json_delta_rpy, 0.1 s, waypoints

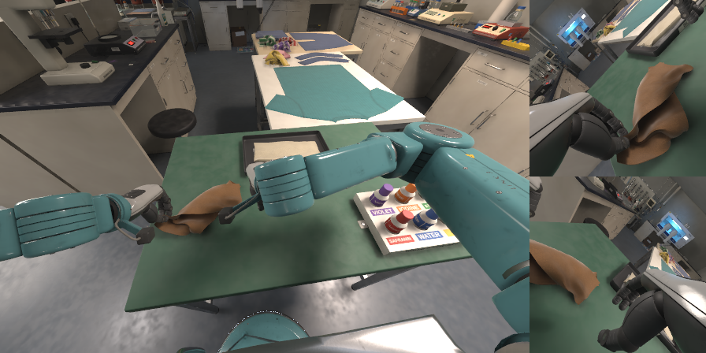R 435 -29 888, 6 0 -100, 99 10 6, 45, tips 15 17 124, 21 77 125, 4 77 125. L 429 212 855, 2 0 -100, -99 11 -2, 0, tips 16 -42 123, 21 -56 125, 4 -53 124. Base. Head -8 50. Camera 185 -10 1262, 64 -9 -77, -14 -99 0

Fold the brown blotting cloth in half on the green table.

{"right": {"position": {"x": -0.7, "y": 3.4, "z": -0.5}, "rotation": {"roll": 0.1, "pitch": 0.0, "yaw": 0.0}, "thumb": {"thumb_x": 0.0, "thumb_y": 0.2, "thumb_z": 0.1}, "index": {"index_x": 0.0, "index_y": -0.2, "index_z": 0.1}, "middle": {"middle_x": 0.0, "middle_y": 0.2, "middle_z": -0.3}}, "left": {"position": {"x": -1.2, "y": 2.4, "z": -2.3}, "thumb": {"thumb_x": -0.2, "thumb_y": -7.9, "thumb_z": -2.9}, "index": {"index_x": -0.6, "index_y": 7.9, "index_z": -3.0}, "middle": {"middle_x": 0.1, "middle_y": 1.3, "middle_z": 0.1}}, "base": {"forward": 0.0, "left": 0.1, "turn_left": 0.0}, "head": {"pan": -0.1, "tilt": 0.0}}
